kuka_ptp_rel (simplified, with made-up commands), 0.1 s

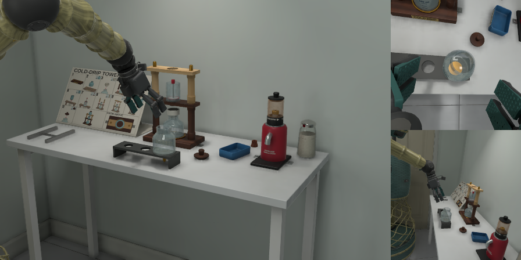R joints 142 50 37 123 89 47 44, 711 -241 201, 45 12 -88, 35 -94 5, 102. Torso joints 510. Camera 122 -1739 631, 43 85 -30, 89 -45 0

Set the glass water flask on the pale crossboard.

PTP_REL {A1 -0.75, A2 -0.14, A3 -0.47, A4 0.30, A5 -2.77, A6 -0.54, A7 4.62}
